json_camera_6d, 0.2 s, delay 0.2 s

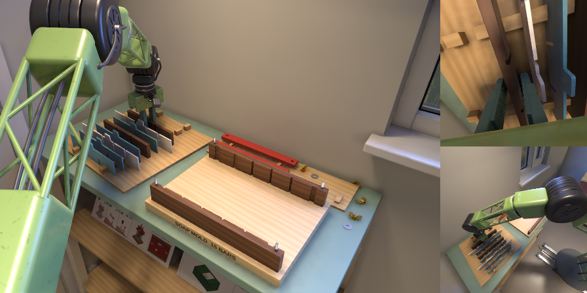R -245 -65 1182, -2 83 55, -65 40 -64, 25. Base. Camera 632, 3 -84 -55
{"arm": {"position": [-0.245, -0.065, 1.182], "rotation": [0.757, 0.374, -0.535, -0.653, 0.404, -0.641], "gripper": 0.025}, "base": [0.000, 0.000, 0.000]}

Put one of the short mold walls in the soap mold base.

{"arm": {"position": [-0.245, -0.066, 1.182], "rotation": [0.757, 0.375, -0.535, -0.653, 0.404, -0.641], "gripper": 0.000}, "base": [0.000, 0.000, 0.000]}
